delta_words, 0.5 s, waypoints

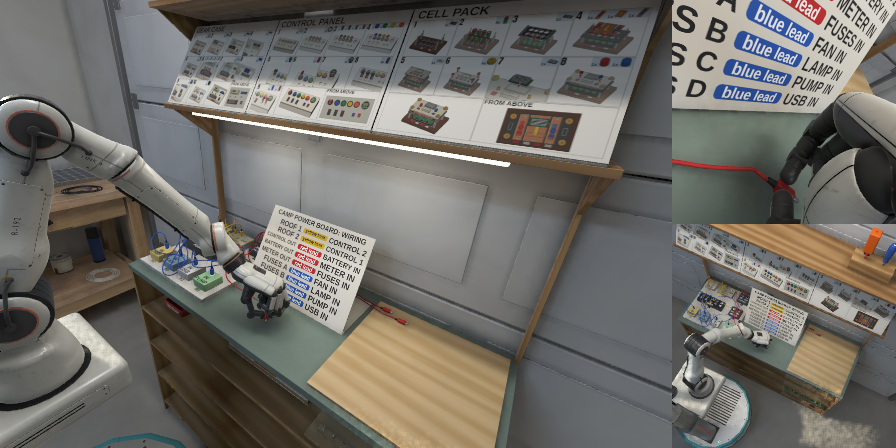R -167 642 715, 5 97 -22, 99 -2 12, 0, tips 25 51 154, 26 81 155, 9 64 89, -15 61 80, -31 59 72. Base. Camera 662, 3 40 91, 100 -6 0

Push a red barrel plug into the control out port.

R left 2 down 21 near 1 tipnear 1 ccw 1 tipleft 2t501510496i501493497m500499500r500500500l501500500 B500500500
